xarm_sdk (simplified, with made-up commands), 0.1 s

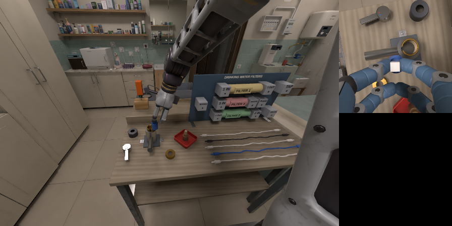R 734 193 182, 4 31 -95, 99 -16 -1, 6, tips 18 -11 146, 18 11 146, -18 5 144, -18 -5 143. Camera 322 181 493, 82 -8 -56, -10 -100 0
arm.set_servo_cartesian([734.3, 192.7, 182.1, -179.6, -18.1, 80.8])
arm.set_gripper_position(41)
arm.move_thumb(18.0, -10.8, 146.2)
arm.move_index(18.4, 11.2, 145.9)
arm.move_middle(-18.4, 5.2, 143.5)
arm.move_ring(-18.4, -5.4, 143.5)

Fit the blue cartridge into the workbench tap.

arm.set_servo_cartesian([765.6, 173.2, 181.2, -180.1, -18.1, 88.0])
arm.set_gripper_position(0)
arm.move_thumb(18.1, 5.8, 138.3)
arm.move_index(18.4, -12.8, 133.9)
arm.move_middle(-18.4, -11.5, 134.4)
arm.move_ring(-18.4, 11.2, 134.4)
